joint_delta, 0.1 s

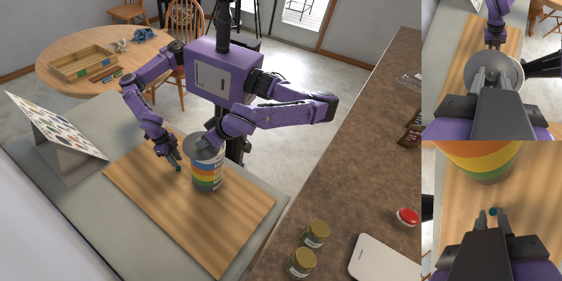R joints 76 17 104 86 -61 -95 -10, 487 69 69, -11 39 -91, 97 26 -1, 26. L joints 128 61 70 93 -9 -99 -27, 498 217 298, 0 -62 -79, -100 0 0, 31. Torso joints 750. Base. Camera 930 533 878, -57 -38 -73, -57 82 2

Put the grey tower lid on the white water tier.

R499500499500498502499510 L516534497553489511517490 B500500500
